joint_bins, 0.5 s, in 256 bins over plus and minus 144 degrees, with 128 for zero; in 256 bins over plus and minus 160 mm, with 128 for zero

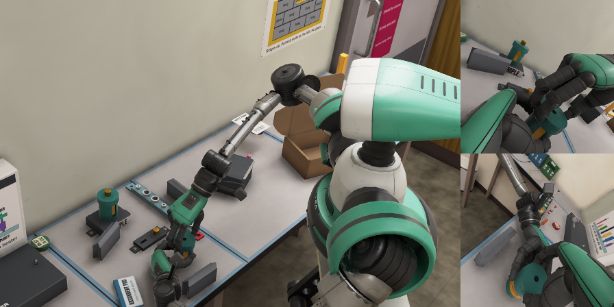R joints 71 69 -99 123 58 -34 11, 387 -150 81, 7 -2 -100, 60 80 3, 48, tips 16 14 124, 24 77 125, 7 78 125, -10 43 56, -22 42 51. L joints 36 16 -67 65 131 -38 -22, 390 -150 39, -54 -78 -30, -82 57 0, 44, tips 15 -17 124, 23 -75 126, 5 -76 125, -10 -43 56, -22 -42 51. Torso joints 410. Base. Camera 345 1024 1220, -3 -81 -58, -100 -3 9

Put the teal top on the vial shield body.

113 117 141 133 98 90 183 89 128 124 130 128 130 129 128 130 129 128 128 128 128 128 128 128 128 128 128 128 128 128 78 128 128 128 128 128 128 128 128 128 128 128 128 128 128 128 128 128 128 128
